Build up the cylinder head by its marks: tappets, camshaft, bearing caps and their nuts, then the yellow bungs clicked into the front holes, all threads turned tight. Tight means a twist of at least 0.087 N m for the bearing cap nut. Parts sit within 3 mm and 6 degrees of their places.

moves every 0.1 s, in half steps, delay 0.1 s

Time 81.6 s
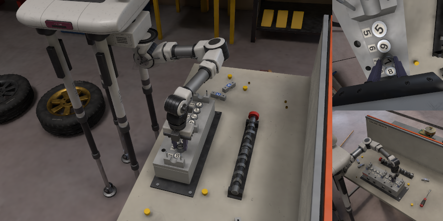C543 R484765475500600500594500465033e531704553

R500510500
R500508500
hold
hold
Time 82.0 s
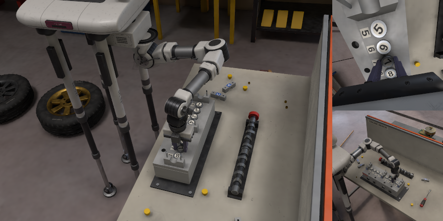C543 R484767475500600500594500465033e532705553

R500502500500500500511
hold
hold
R500500500
R500490500
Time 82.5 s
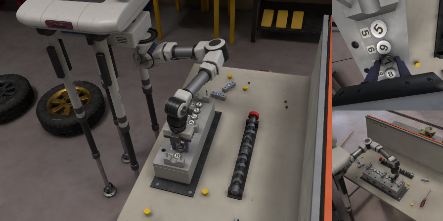C543 R484767475500600500594500465044e532705553

R500476500
R518468505
R547468512
R575476519
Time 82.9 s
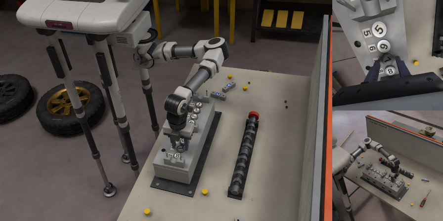C543 R485763475500600500594500465044e532703554

R590490524
R599504525
R602514526
R602520526
